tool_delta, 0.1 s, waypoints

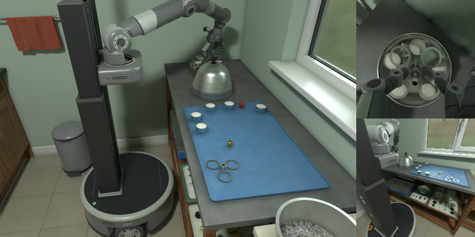R 203 602 1775, -24 94 24, 71 0 70, 32, tips 0 -28 176, 30 124 157, 0 27 178, -30 124 157. Base. Camera 1508, -1 54 84, 100 2 0

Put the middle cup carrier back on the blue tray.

R500500500500500500484t500509500i500500500m500492500r500500500 B500500500
